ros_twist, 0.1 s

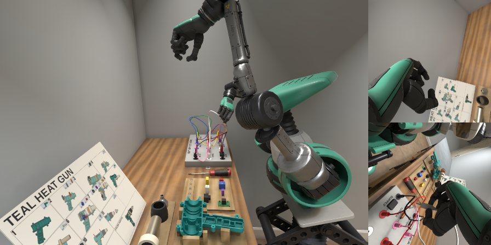R 325 -273 211, 45 11 -89, -13 99 6, 2, tips 18 34 106, 19 57 108, 7 45 66, -10 42 58, -21 41 53. L 480 134 533, 34 20 -92, -72 68 -12, 13, tips 17 -27 107, 17 -66 107, 6 -44 75, -10 -40 66, -21 -39 59. Base. Camera 411 848 536, 10 -96 -27, -99 -9 -5

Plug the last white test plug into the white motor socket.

right_twist: {linear: {x: -0.007, y: -0.112, z: -0.082}, angular: {x: 0.18, y: -0.49, z: 0.49}}
right_gripper: {position: 0.000}
right_thumb: {thumb_x: 0.000, thumb_y: 0.000, thumb_z: 0.000}
right_index: {index_x: 0.000, index_y: 0.000, index_z: 0.000}
right_middle: {middle_x: 0.000, middle_y: 0.000, middle_z: 0.000}
right_ring: {ring_x: 0.000, ring_y: 0.000, ring_z: 0.000}
right_little: {little_x: 0.000, little_y: 0.000, little_z: 0.000}
left_twist: {linear: {x: 0.000, y: 0.000, z: 0.000}, angular: {x: 0.00, y: 0.00, z: 0.00}}
left_gripper: {position: 0.013}
left_thumb: {thumb_x: 0.000, thumb_y: 0.000, thumb_z: 0.000}
left_index: {index_x: 0.000, index_y: 0.000, index_z: 0.000}
left_middle: {middle_x: 0.000, middle_y: 0.000, middle_z: 0.000}
left_ring: {ring_x: 0.000, ring_y: 0.000, ring_z: 0.000}
left_little: {little_x: 0.000, little_y: 0.000, little_z: 0.000}
cmd_vel: {linear: {x: 0.000, y: 0.000}, angular: {z: 0.00}}
